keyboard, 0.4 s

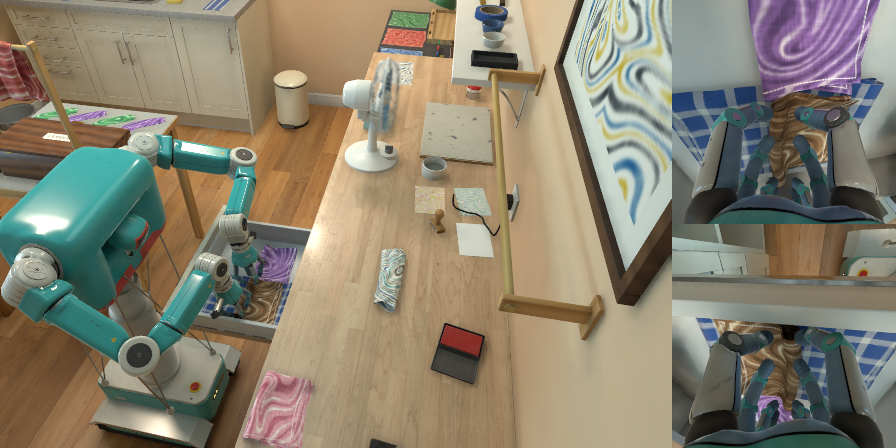R -306 1200 890, 19 98 6, -54 6 84, 35, tips 0 -24 123, 24 0 123, 0 24 123, -24 0 123. L -280 1201 1018, 16 98 -12, 84 -7 54, 35, tips 0 24 123, 24 0 123, 0 -24 123, -24 0 123. Base. Camera 2011, 0 69 73, 100 1 0

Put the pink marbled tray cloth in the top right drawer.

R> a2 r36 s7 z6 thumb 0 -3 0 index 4 0 0 middle 0 4 0 ring -4 0 0 L> a1 r35 w1 z6 thumb 0 3 0 index 4 0 0 middle 0 -4 0 ring -3 0 0
